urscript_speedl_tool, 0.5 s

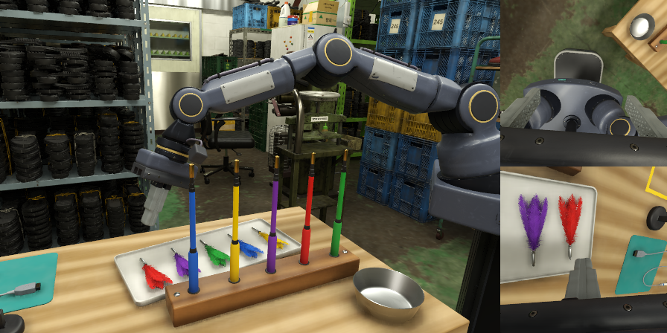R -181 282 586, -30 91 -29, -66 -42 -63, 0. L 526 -133 488, 0 100 0, -88 0 47, 110. Camera 384, 1 29 96, 100 -3 0

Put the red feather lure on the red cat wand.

speedl(in_tool([-0.026, -0.009, 0.114, -0.03, -0.08, 0.18]), a=5) # right
rq_move(255) # right
speedl(in_tool([0.000, 0.000, 0.000, 0.00, 0.00, 0.00]), a=5) # left
rq_move(0) # left
